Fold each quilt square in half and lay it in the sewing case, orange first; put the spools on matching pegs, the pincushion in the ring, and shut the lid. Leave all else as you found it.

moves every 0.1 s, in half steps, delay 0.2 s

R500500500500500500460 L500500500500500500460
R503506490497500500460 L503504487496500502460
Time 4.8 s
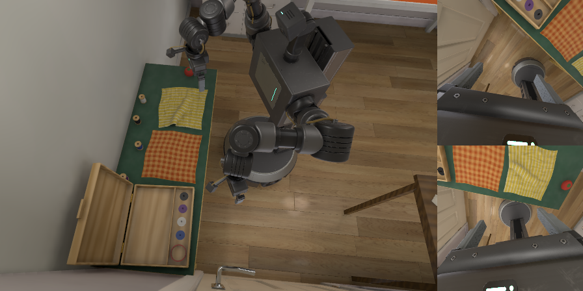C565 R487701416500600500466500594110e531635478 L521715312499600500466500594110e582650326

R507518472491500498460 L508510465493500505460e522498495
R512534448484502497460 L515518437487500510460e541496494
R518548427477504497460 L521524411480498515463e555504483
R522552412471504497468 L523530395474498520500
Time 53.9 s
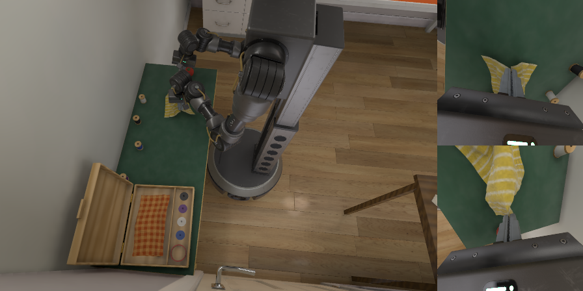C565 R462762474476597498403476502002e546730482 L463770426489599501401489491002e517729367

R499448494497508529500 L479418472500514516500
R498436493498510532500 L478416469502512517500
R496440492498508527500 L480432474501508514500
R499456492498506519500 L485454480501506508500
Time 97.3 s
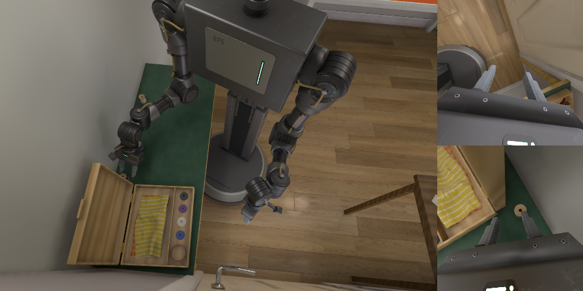C565 R410771341478584451408498539048e472731425 L544765295501598478438484424060e576731370

hold
hold
hold
R496516492
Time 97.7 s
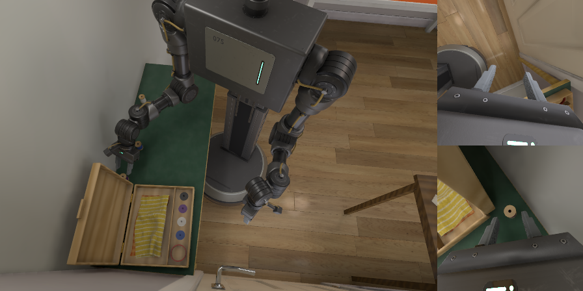C565 R405771343474584451411500546048e471731426 L544765295501598478438484424060e576731370

R493532484
R489544478
R489542478
R490538481
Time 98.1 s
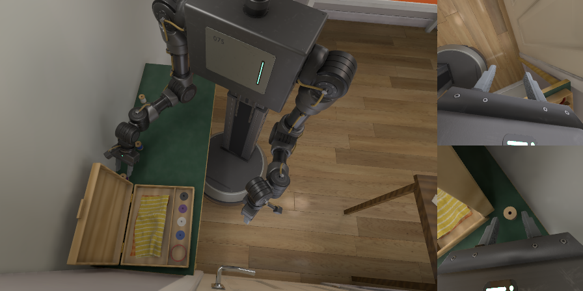C565 R405775341474584452411500546048e469731427 L544765295501598478438484424060e576731370

R491530485
R496520492
hold
hold
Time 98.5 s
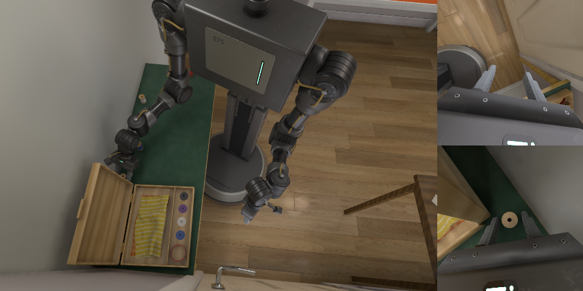C565 R403783338474584452411500546048e465731425 L544765295501598478438484424060e576731370

R500498500500500500477
hold
hold
hold
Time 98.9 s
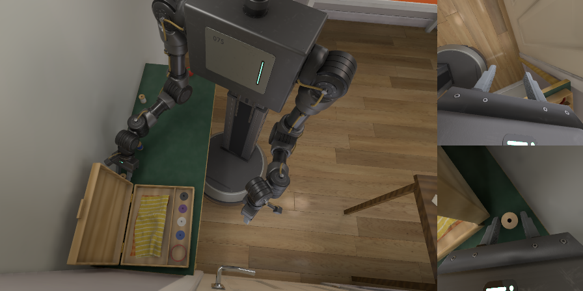C565 R403783338474584452411500546037e465731425 L544765295501598478438484424060e576731370

R500496500
R503478503500500500492
R503458505
R509434508
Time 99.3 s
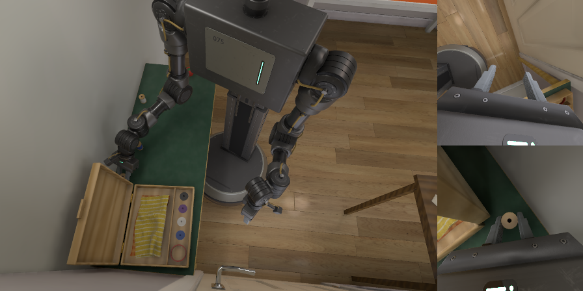C565 R403782338474584452411500546030e465731425 L544765295501598478438484424060e576731370

R519420508501500498500
R548432498505496497500
R578458486511490493500
R598480472512486492500
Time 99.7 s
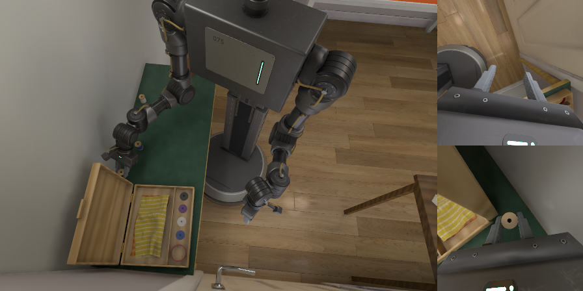C565 R405769339475584452411500546030e468731424 L544765295501598478438484424060e576731370

R604490461511484493500
R606494452508482496500
R603494447506482499500
R599496442503484500500
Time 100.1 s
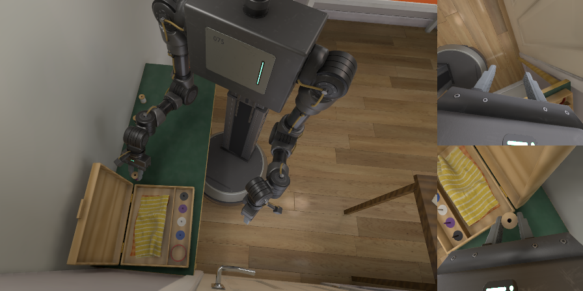C565 R425765333483588457407500538030e471731423 L544765295501598478438484424060e576731370

R599498439500484500500
R597498435496484499500
R597500435493484502500
R600500434490484502500
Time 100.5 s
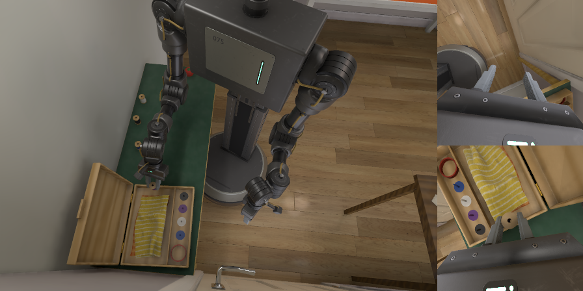C565 R444764322487589456404499527030e462730422 L544765295501598478438484424060e576731370

R598504440489486501500
R591512445487486500500
R577522457489488501500
R548532472493492499500
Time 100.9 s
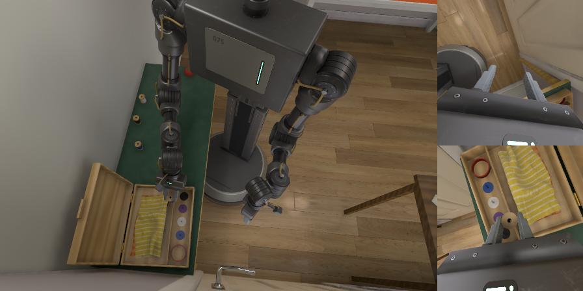C565 R464765309491586450402499517030e456728414 L544765295501598478438484424060e576731370

R521534486
R505524497
hold
hold
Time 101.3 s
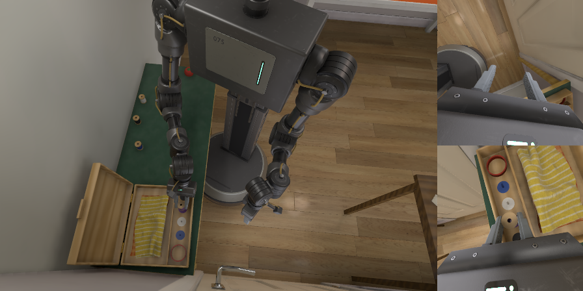C565 R472771304493584446401500513030e457727409 L544765295501598478438484424060e576731370

hold
R499512502
R496524502
R496530502499502502500
R499530502
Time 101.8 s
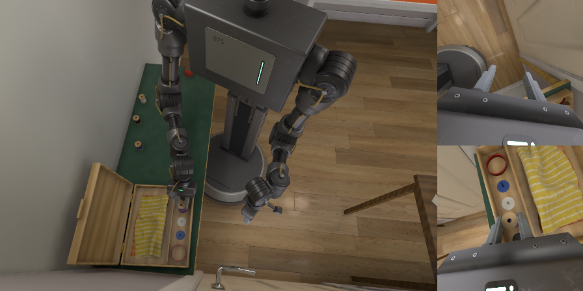C565 R472772304493584446401500513030e457728409 L544765295501598478438484424060e576731370

R500530500500500500500
R500530500500500500510
R500520500500500500506
hold
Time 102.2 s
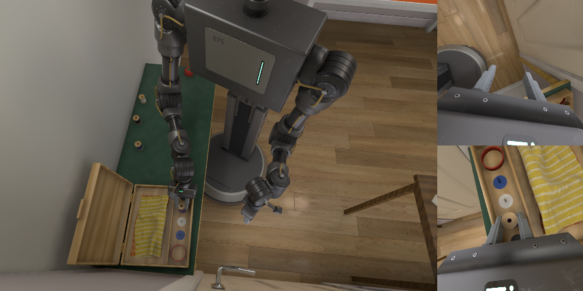C565 R472778304492584446401500514030e457728409 L544765295501598478438484424060e576731370

hold
hold
hold
hold
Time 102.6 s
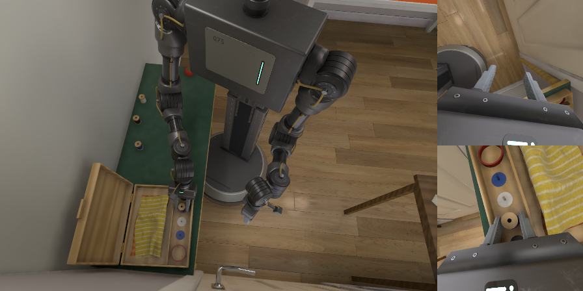C565 R472781304492584446401500514036e457728409 L544765295501598478438484424060e576731370

hold
R500478500
R499456502500500500512
R492438506500502500500
R482434516501504498500e483500512
R458452536501510498500e473502530
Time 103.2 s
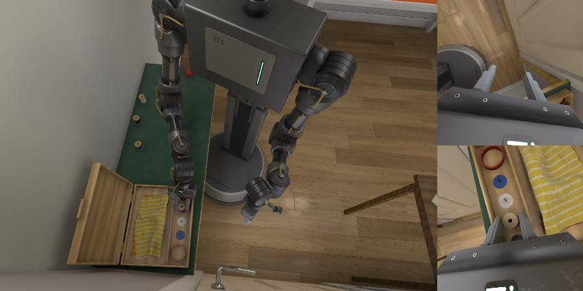C565 R472777304492584446401500513036e457728410 L544765295501598478438484424060e576731370

R435478555503518500500e468504549
R419500571503524500500
R417504577503524500500
R417506582504524498500
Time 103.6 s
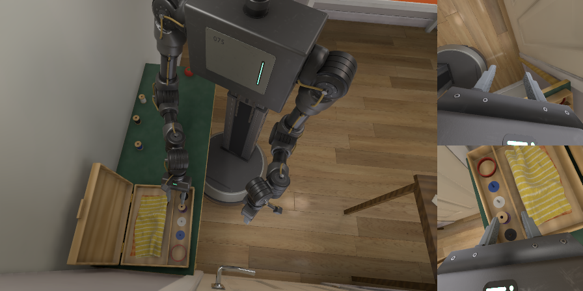C565 R464767311489584447402500520048e452728415 L544765295501598479438484424060e576731370

R420506585506526499500
R424506587506526499500
R425504589504526498500
R430506592504526498500
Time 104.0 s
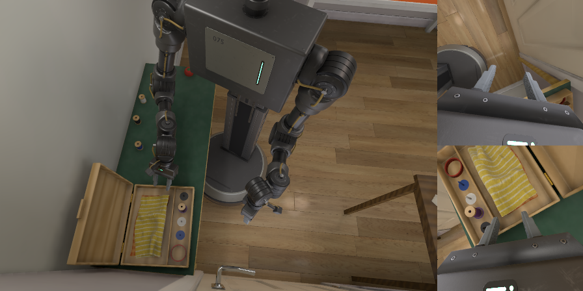C565 R448768327482586452407500536048e448728430 L544765295501598478438484424060e576731370

R434506596504528498500
R439506600506528499500
R443506601505528497500
R447504604505526497500
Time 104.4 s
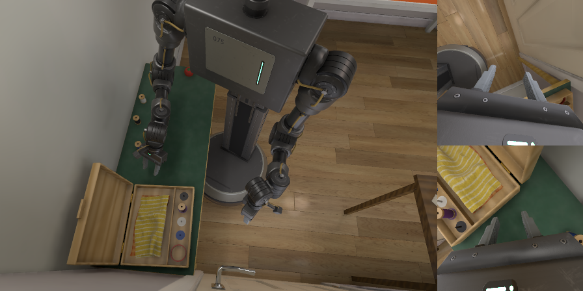C565 R434769345475587458415500553048e447727446 L544765295501598478438484424060e576731370

R454506604505526497500
R459504601504528498500
R464506595504528498500
R472504575503522497500
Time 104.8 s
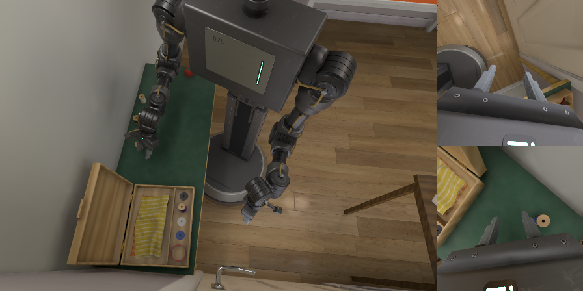C565 R424770366470589467426500567048e455725461 L544765295501598478438484424060e576731370

R481504552501514498500
R491502526503508500500
hold
hold
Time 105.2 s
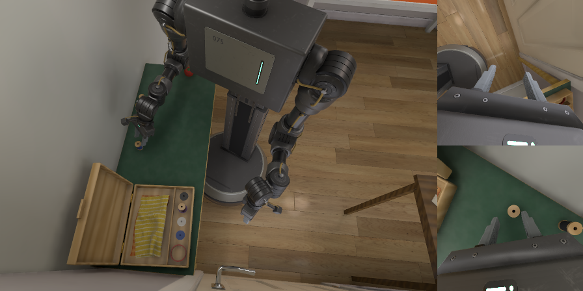C565 R418771381467590473437501578048e466724468 L544765295501598478438484424060e576731370

R497500500
hold
hold
R497516495497498500500e509502495
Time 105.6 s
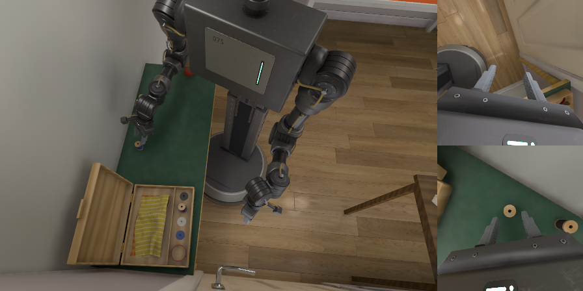C565 R418771383466591474438499579048e463723470 L544765295501598478438484424060e576731370

R489532491497496500500e512506489
R485544487499496502500e508506484
R485542487e498506483
R489538488e496506486
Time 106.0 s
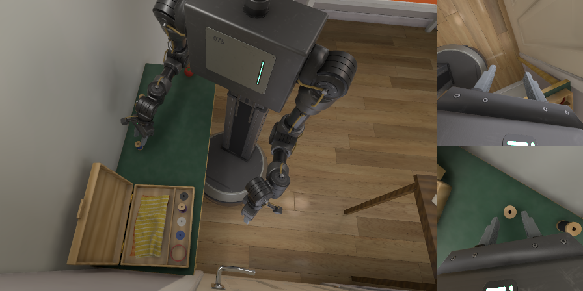C565 R417774382467590473437500578048e464724469 L544765295501598478438484424060e576731370

R491530492e494506488
R494518495e498502493
R498508499e500500497
hold
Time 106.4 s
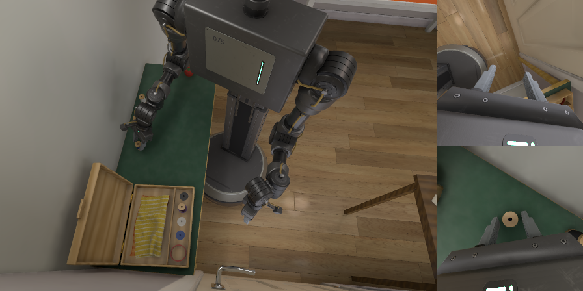C565 R414782379466590473437500577048e464725466 L544765295501598478438484424060e576731370

R502500501500498500477
hold
R500500500500500500500
hold
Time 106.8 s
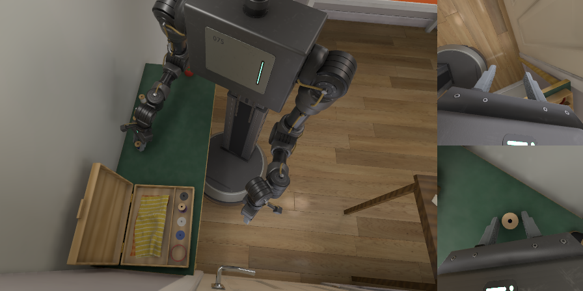C565 R414783379466590472436500577048e464725465 L544765295501598478438484424060e576731370

hold
hold
R500496500
R500478500500500500492
R500454500
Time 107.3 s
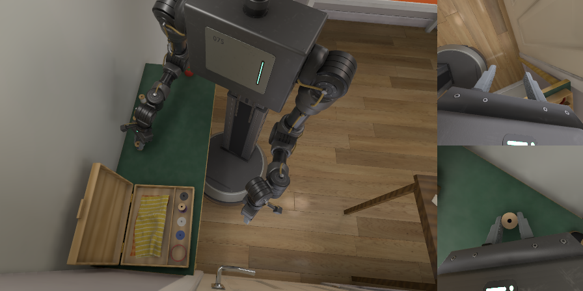C565 R414783379466590472436500577030e464725465 L544765295501598478438484424060e576731370

R502430494
R505418484500498500500
R516434451501492498500
R529460420504484495500
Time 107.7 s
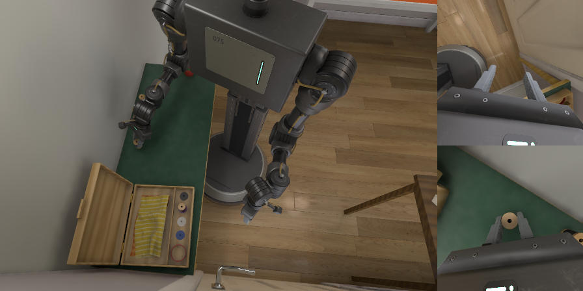C565 R414775379466590472436500577030e465725465 L544765295501598478438484424060e576731370

R537482398505480497500
R543492388503478497500
R543494390503478500500
R551496387500478497500
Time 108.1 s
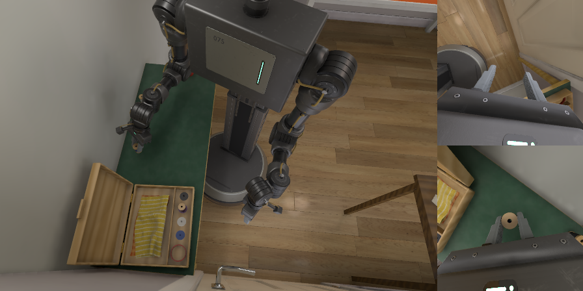C565 R419765365471591471430500571030e463729452 L544765295501598478438484424060e576731370

R551496390501478498500
R555498388498478499500
R553498391499480502500
R556498393497480500500
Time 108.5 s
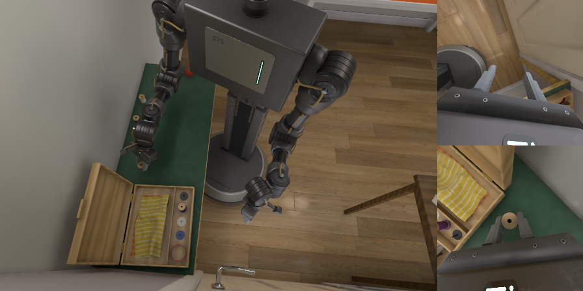C565 R428765343476592468420499560030e454730435 L544765295501598478438484424060e576731370

R556498396497480500500
R561500397497480500500
R563500397497482500500
R566500397497482500500
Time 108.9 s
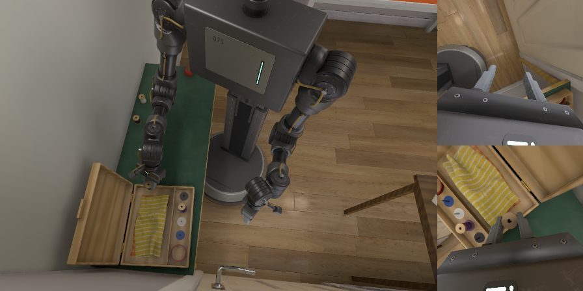C565 R439764322480591465412499548030e451728417 L544765295501598478438484424060e576731370

R568500401497482500500
R570500402497480500500
R571500406498482499500e522466412
R572500409498482499500
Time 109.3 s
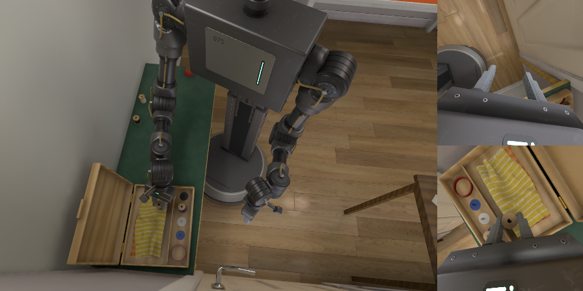C565 R452765301484591461407499537030e453724399 L544765295501598478438484424060e576731370

R568508416498484499500
R561518428498486499500
R539530455498492499500
R516536480498496499500
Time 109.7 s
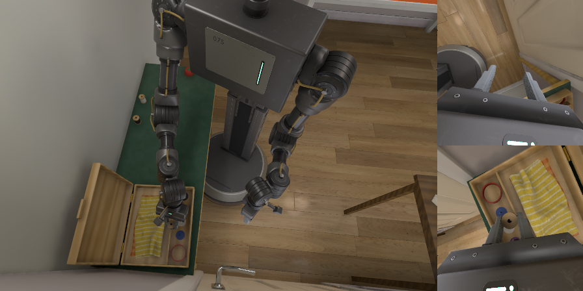C565 R466765282489590459403499525030e458716382 L544765295501598478438484424060e576731370

R503528497
hold
hold
hold
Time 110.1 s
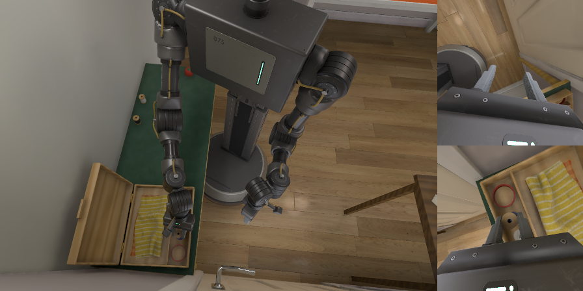C565 R471771276491590458402500521030e461712375 L544765295501598478438484424060e576731370

hold
R500512503
R500526503
R500532503
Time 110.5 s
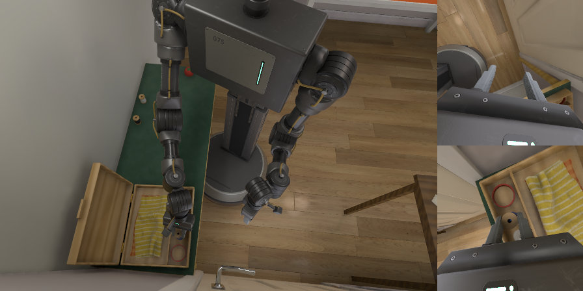C565 R471771276491590458402500521030e461712375 L544765295501598478438484424060e576731370

R499530502
R500530500
R500530500500498500510
R500518500500500500506
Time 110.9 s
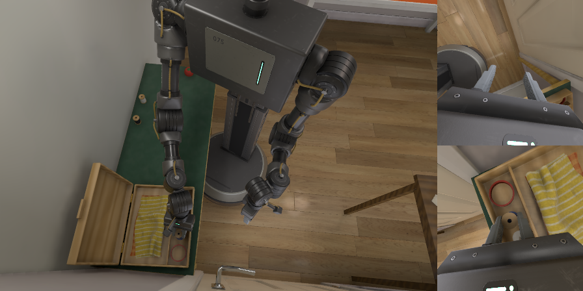C565 R471777277491590458402500521030e462712375 L544765295501598478438484424060e576731370

hold
R502500501
hold
hold
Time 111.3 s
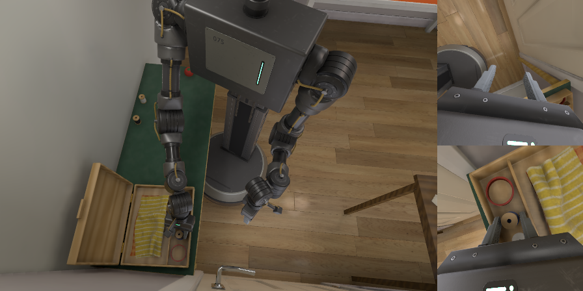C565 R471781277491590458402500521039e463711374 L544765295501598478438484424060e576731370

hold
hold
R500476500
R499452502500500500512
R490434510500502500500
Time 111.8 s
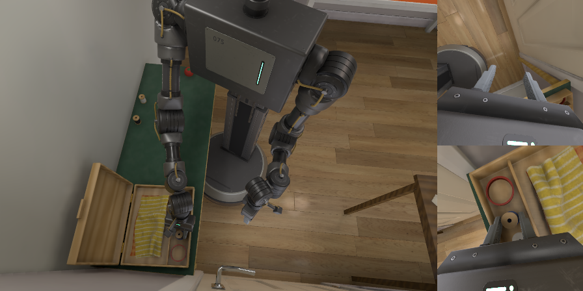C565 R471781277491590458402500521036e463712374 L544765295501598478438484424060e576731370

R477434525502506501500
R451456550503514500500
R432484574504522498500
R418502591504526498500
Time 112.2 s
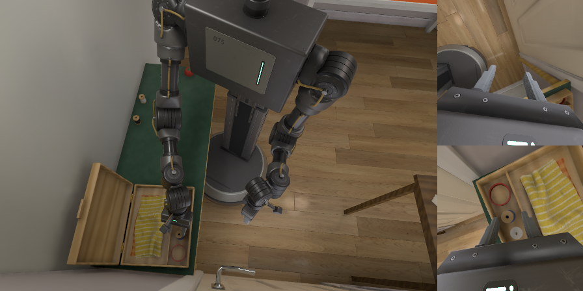C565 R468768280490590458403500524048e460714378 L544765295501598479438484424060e576731370

R417504595506528499500
R420504598506528499500
R425504599504528498500
R427506603504528498500
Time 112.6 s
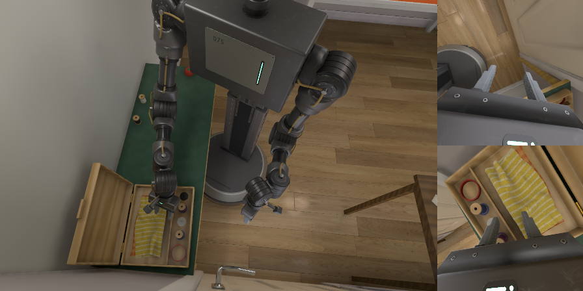C565 R453768297484592463408500540048e454721393 L544765295501598478438484424060e576731370

R430506605504528498500
R434504606505528497500
R437504609505528497500
R441504610504528498500
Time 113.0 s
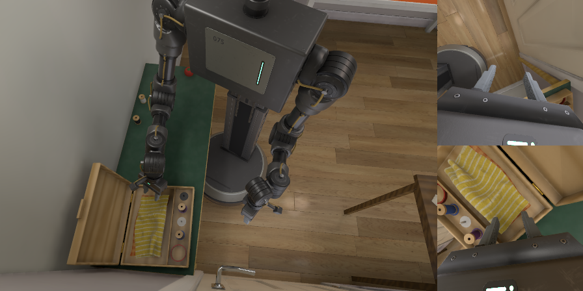C565 R439768318479593469418500557048e451727410 L544765295501598478438484424060e576731370

R445504612504530498500
R447504612504530498500
R451504614504530498500
R455504615504530498500
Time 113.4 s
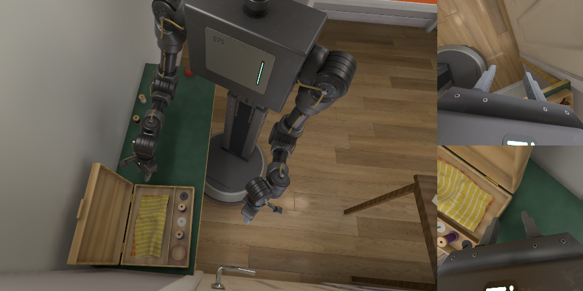C565 R427769340476594476431501572048e451729427 L544765295501598478438484424060e576731370

R462504616504530495500
R465504619504530495500
R468504618503532497500e550494569
R470504620503532497500e553490564
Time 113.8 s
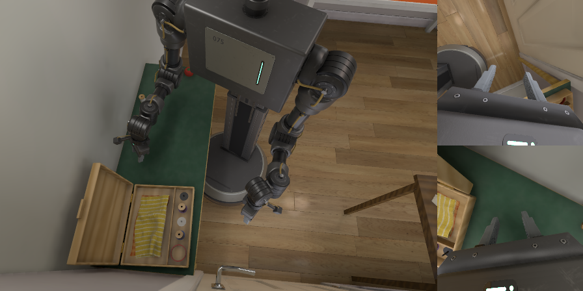C565 R418770364474595483447500585048e455729444 L544765295501598478438484424060e576731370

R474504621503532497500e561490555
R478504622503532497500
R482504620503532497500
R485504617501534496500
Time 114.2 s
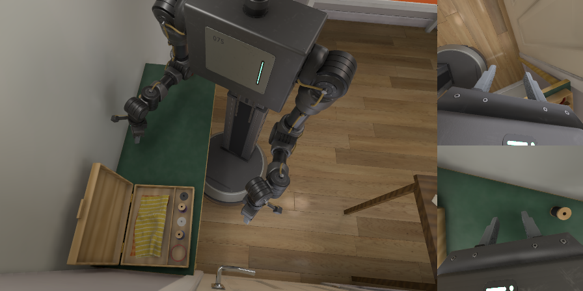C565 R413770388474596490467500594048e468728456 L544765295501598478438484424060e576731370

R488504609501534496500
R493504587503528497500
R493504562501520498500
R495502532
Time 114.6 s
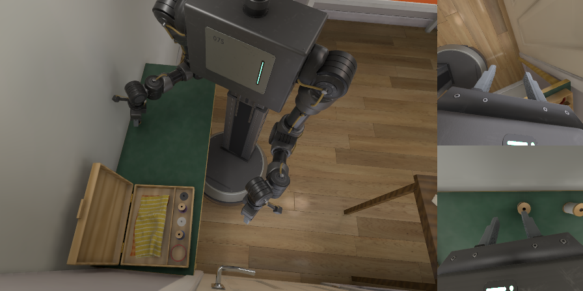C565 R410771410475597496489501599048e485727457 L544765295501598478438484424060e576731370

R498502512500504500500
hold
hold
hold
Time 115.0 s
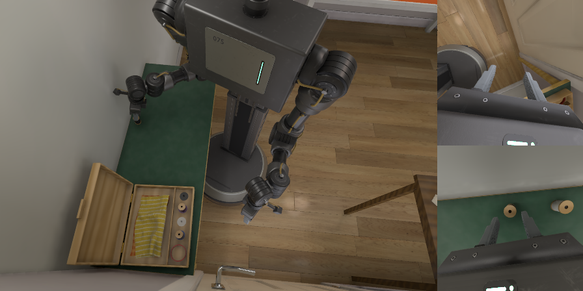C565 R410771416476597498495501600048e490726455 L544765295501598478438484424060e576731370

R496516499
R491532498
R487544497
R488544498
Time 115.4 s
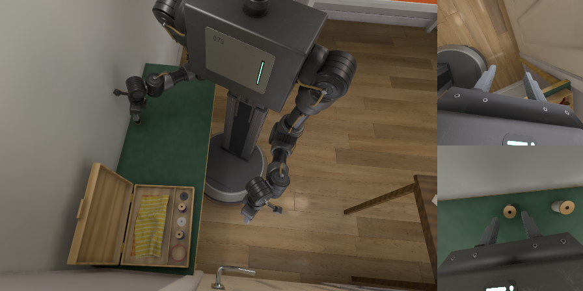C565 R409773416476597499495500600048e490726455 L544765295501598478438484424060e576731370

R490540500
R493532499
R497518500
hold
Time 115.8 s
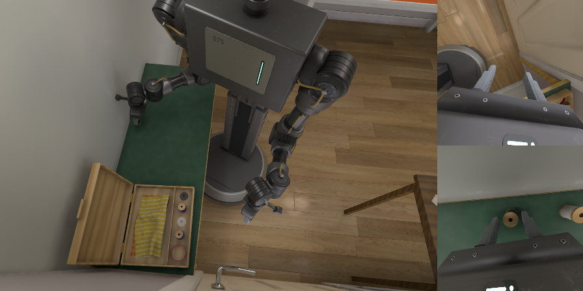C565 R407782416476597498495500600048e491728450 L544765295501598478438484424060e576731370

R500500500
R499500502502500501477
hold
hold
